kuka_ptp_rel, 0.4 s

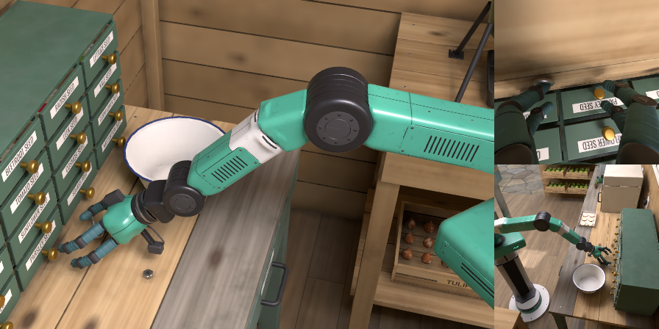R joints -53 74 62 0 -9 -80, 556 652 34, 48 64 -60, -72 68 14, 79, tips 18 -48 147, 18 47 146, -18 47 146, -18 -47 146. Torso joints 895. Camera -362 877 1006, 64 -40 -66, -52 -86 3

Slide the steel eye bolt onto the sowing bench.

PTP_REL {A1 -0.20, A2 -1.85, A3 4.64, A4 0.78, A5 -2.81, A6 -0.65}
GRIP(80.3)
SET_thumb({thumb_x 0.8, thumb_y -1.0, thumb_z 0.0})
